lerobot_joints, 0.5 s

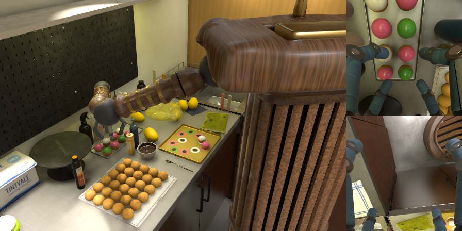R joints 88 69 -103 138 66 -98 -37, 426 -359 230, 0 0 -100, 4 100 0, 195, tips 0 -110 179, 109 0 179, 0 109 179, -109 0 179. L joints 87 67 -97 81 71 -81 95, 547 696 101, 0 -5 -100, 14 -99 5, 84, tips 0 52 179, 52 0 179, 0 -52 179, -52 0 179. Torso joints 519. Base. Camera -861 521 1035, 85 -11 -51, -13 -99 0
{"right_j1.pos": 88.4, "right_j2.pos": 68.5, "right_j3.pos": -102.8, "right_j4.pos": 138.0, "right_j5.pos": 66.3, "right_j6.pos": -97.5, "right_j7.pos": -37.1, "right_grip.pos": 100, "right_thumb_x.pos": 0.0, "right_thumb_y.pos": -109.6, "right_thumb_z.pos": 178.9, "right_index_x.pos": 109.4, "right_index_y.pos": 0.0, "right_index_z.pos": 179.0, "right_middle_x.pos": 0.0, "right_middle_y.pos": 109.4, "right_middle_z.pos": 179.0, "right_ring_x.pos": -109.4, "right_ring_y.pos": 0.0, "right_ring_z.pos": 179.0, "left_j1.pos": 87.0, "left_j2.pos": 67.1, "left_j3.pos": -96.6, "left_j4.pos": 80.7, "left_j5.pos": 71.0, "left_j6.pos": -80.6, "left_j7.pos": 94.6, "left_grip.pos": 43, "left_thumb_x.pos": 0.0, "left_thumb_y.pos": 52.0, "left_thumb_z.pos": 178.8, "left_index_x.pos": 52.2, "left_index_y.pos": -0.3, "left_index_z.pos": 178.8, "left_middle_x.pos": 0.3, "left_middle_y.pos": -52.0, "left_middle_z.pos": 178.9, "left_ring_x.pos": -51.9, "left_ring_y.pos": 0.2, "left_ring_z.pos": 178.6, "t1.pos": 519.5, "forward.pos": 0.0, "left.pos": 0.0, "turn_left.pos": 0.0}

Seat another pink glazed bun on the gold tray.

{"right_j1.pos": 88.4, "right_j2.pos": 68.5, "right_j3.pos": -102.8, "right_j4.pos": 138.0, "right_j5.pos": 66.3, "right_j6.pos": -97.5, "right_j7.pos": -37.1, "right_grip.pos": 100, "right_thumb_x.pos": 0.0, "right_thumb_y.pos": -109.6, "right_thumb_z.pos": 178.9, "right_index_x.pos": 109.4, "right_index_y.pos": 0.0, "right_index_z.pos": 179.0, "right_middle_x.pos": 0.0, "right_middle_y.pos": 109.4, "right_middle_z.pos": 179.0, "right_ring_x.pos": -109.4, "right_ring_y.pos": 0.0, "right_ring_z.pos": 179.0, "left_j1.pos": 86.4, "left_j2.pos": 63.5, "left_j3.pos": -96.4, "left_j4.pos": 78.0, "left_j5.pos": 69.1, "left_j6.pos": -79.0, "left_j7.pos": 105.3, "left_grip.pos": 43, "left_thumb_x.pos": 0.0, "left_thumb_y.pos": 52.1, "left_thumb_z.pos": 178.8, "left_index_x.pos": 51.8, "left_index_y.pos": -0.5, "left_index_z.pos": 178.8, "left_middle_x.pos": -0.3, "left_middle_y.pos": -51.8, "left_middle_z.pos": 178.9, "left_ring_x.pos": -51.3, "left_ring_y.pos": 0.8, "left_ring_z.pos": 178.5, "t1.pos": 519.5, "forward.pos": 0.0, "left.pos": 0.0, "turn_left.pos": 0.0}
